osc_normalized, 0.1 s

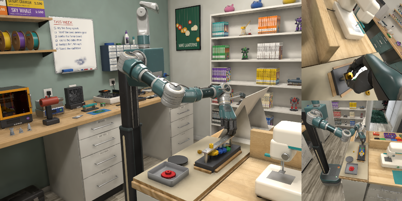R 562 17 114, -1 1 -100, 60 -80 -1, 12, tips 13 33 124, 24 61 125, 6 58 123, -10 43 56, -22 41 51. Base. Camera 990 -1192 550, -59 78 -20, 80 60 -5

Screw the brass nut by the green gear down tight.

[0.000, 0.000, 0.000, 0.001, -0.003, -0.062, 0.73, -0.006, -0.019, 0.003, 0.002, 0.011, 0.000, 0.000, 0.007, 0.000, 0.000, 0.000, 0.000, 0.000, 0.000, 0.000, 0.000, 0.000, 0.000]
